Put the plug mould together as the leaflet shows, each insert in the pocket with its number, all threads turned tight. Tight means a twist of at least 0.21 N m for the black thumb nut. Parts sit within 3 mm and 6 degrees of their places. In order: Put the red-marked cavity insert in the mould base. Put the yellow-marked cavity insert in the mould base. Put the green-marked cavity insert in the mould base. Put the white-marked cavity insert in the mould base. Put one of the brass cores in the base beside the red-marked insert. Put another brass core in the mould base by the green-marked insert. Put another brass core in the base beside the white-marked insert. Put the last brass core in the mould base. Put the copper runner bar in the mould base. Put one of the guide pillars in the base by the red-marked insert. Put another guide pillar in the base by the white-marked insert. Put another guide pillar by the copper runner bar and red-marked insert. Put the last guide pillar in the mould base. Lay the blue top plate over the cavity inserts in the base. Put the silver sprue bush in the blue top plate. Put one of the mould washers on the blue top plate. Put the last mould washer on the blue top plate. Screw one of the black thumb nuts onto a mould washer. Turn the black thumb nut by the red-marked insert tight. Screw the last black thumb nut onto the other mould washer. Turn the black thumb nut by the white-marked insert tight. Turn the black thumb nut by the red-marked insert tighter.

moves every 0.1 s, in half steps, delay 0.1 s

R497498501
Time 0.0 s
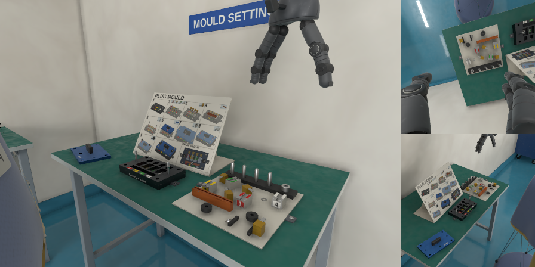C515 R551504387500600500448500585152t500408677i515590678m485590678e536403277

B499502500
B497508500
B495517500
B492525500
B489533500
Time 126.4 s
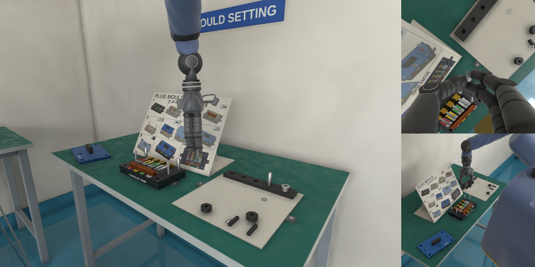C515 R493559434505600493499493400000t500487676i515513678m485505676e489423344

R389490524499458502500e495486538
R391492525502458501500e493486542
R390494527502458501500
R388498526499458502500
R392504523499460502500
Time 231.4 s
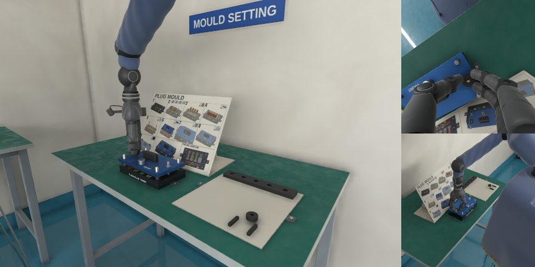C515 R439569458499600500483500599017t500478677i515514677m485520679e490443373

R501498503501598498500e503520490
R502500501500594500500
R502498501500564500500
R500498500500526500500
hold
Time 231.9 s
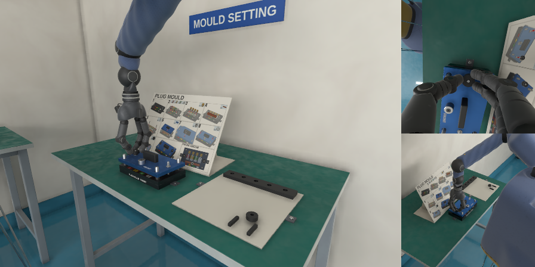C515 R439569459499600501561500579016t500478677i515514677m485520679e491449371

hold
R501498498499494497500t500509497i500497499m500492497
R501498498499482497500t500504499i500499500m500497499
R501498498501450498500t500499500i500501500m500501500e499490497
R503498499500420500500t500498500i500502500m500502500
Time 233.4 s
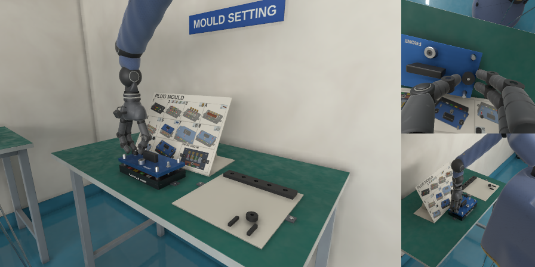C515 R440569458499600500410500544030t500473677i515526678m485525678e489437376

R498496504500404500500e494474511
R496498503500404500500
R496498503501402498500
R496498503501404498500e495480509
R496498503500404500500
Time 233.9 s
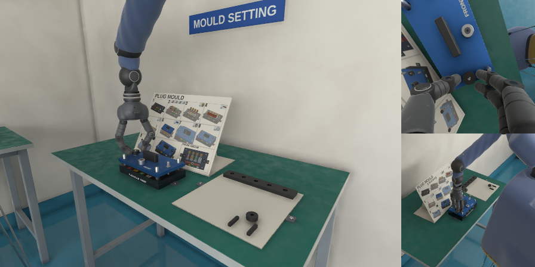C515 R440569459500600499411500455030t500473677i515526678m485526678e487431379

R496496503500404500500t500502499e493476510
R497498501500432500500t500506499i500495500m500496500
Rt500505500
Rt500504500i500495500m500496500
R497498501500504500500t500504500i500501500m500496500
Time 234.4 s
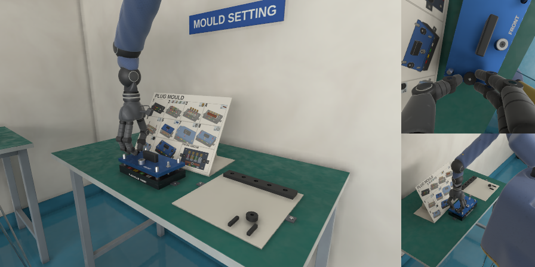C515 R439569459500600499457500410023t500477676i515523678m485523678e485425382

R497498501500528500500t500499500i500501500m500496500
R498498499500566500500t500502499i500497499m500499499e508522489
R498498499500590500500t500505498i500494499m500497499
R500498500500598500500t500509497i500492498m500495498e509524484
R498500499500598500500t500509497i500492498
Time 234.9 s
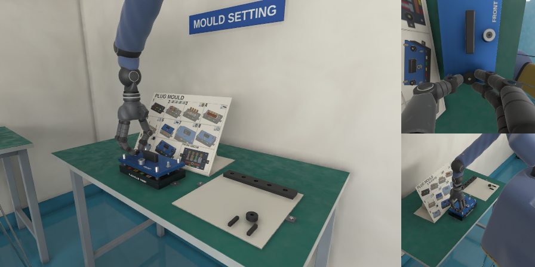C515 R440569459500600500418500442019t500479676i515522678m485519677e487430379

R496498498500596500500t500509497m500495498
R496498498500598500500m500496499e508526486
R496498500498598499500
R496500500498598499500
R494500499500596500500e508528486
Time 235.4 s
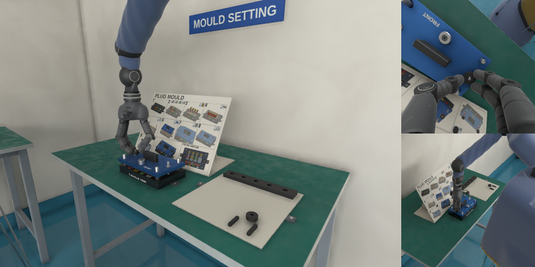C515 R440569458500600499404500529017t500479676i515520678m485517677e489437376

R494498499500598500500
R493500501500598500500
R493500501500598500500e506528489
R493498501500598500500
R492500502500596500500e506522489
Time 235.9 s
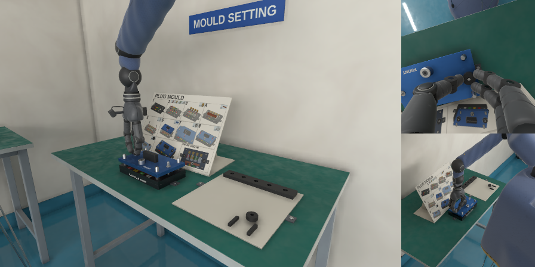C515 R440569458500600500456500590017t500479676i515520678m485517677e490441374

R492500502502596501500
R493500505502596501500
R493500505500598500500e502524492
R493500505500586500500e502516496
R493498505500550500500
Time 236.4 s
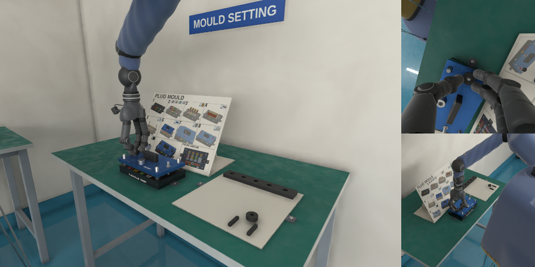C515 R439569458500600500544500590017t500479676i515520678m485517677e491447372

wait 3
Rt500507498i500496499m500498499
Rt500502500i500499500m500499500
Rt500499500i500501500m500501500
Rt500498500i500503500m500503500
Rt500497500i500504500m500504500
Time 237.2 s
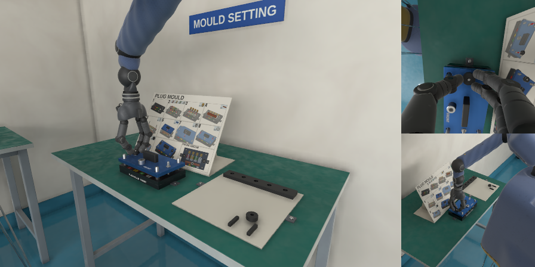C515 R439569458500600500563500578019t500478677i515520678m485518677e491448372

R496500503t500496499i500505500m500506500
Rt500495500i500504500m500506501
Ri500503500m500505501
Rt500498500
hold
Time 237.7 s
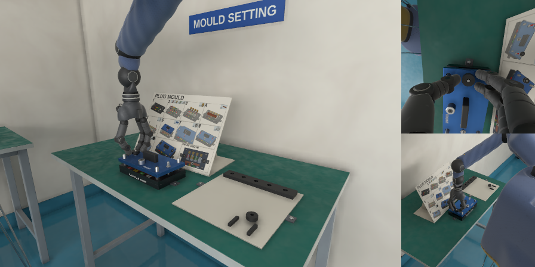C515 R439570458500600500562500578031t500472676i515526678m485526678e491448372

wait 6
R498484499t500497500i500503500m500503500e497470501
R502468496500496500500e496442495
R518458483500486500500i500503500e500442470
R539458462500474500500e507456438
R560466444500462500500e509472416
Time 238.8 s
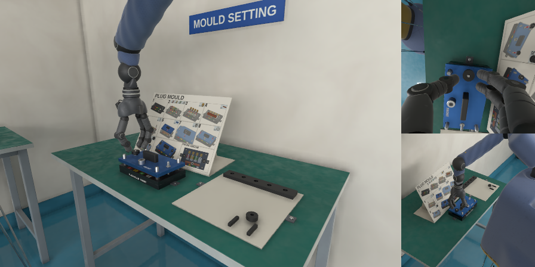C515 R441565456500600500558500581037t500469676i515529678m485529678e490439370

R573482433500452500500e509480400
R579488429500448500500e505484398
R579492427498448499500e502488403
R578496428498448499500e500490404
R579500427498448499500e496494407
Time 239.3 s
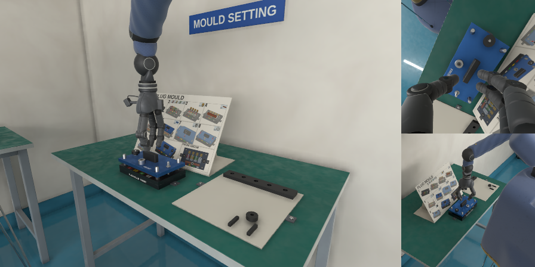C515 R460560439499600501519500598038t500469676i515529678m485529678e492432345

R579502427500448500500e493500408
R578502428500448500500
R579506427499448497500e491516416
R579506427499448497500e488512421
R578506428498448499500
